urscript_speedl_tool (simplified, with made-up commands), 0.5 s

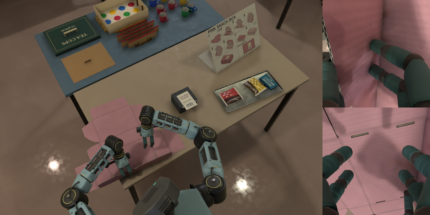R -111 1377 644, -7 99 -14, 26 -12 -96, 62, tips 19 -37 131, 19 40 131, -19 40 131, -19 -41 131. L -217 1433 480, 17 92 -35, -42 39 82, 0, tips 19 -1 128, 19 -17 129, -19 -18 129, -19 -3 126. Base. Camera 2224, -2 85 52, 100 2 0

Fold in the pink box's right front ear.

right: speedl(in_tool([0.110, 0.059, -0.082, -0.33, -0.35, 0.68]), a=5)
right: rq_move(177)
right: set_thumb([0.000, 0.019, 0.000])
right: set_index([0.000, -0.020, 0.000])
right: set_middle([0.000, -0.020, 0.000])
right: set_ring([0.000, 0.022, 0.000])
left: speedl(in_tool([-0.001, 0.000, 0.000, 0.00, 0.00, 0.00]), a=5)
left: rq_move(255)
left: set_thumb([0.000, -0.007, -0.006])
left: set_index([0.000, 0.012, -0.008])
left: set_middle([0.000, 0.011, -0.007])
left: set_ring([0.000, -0.010, -0.009])
set_base([0.000, 0.000, 0.000])
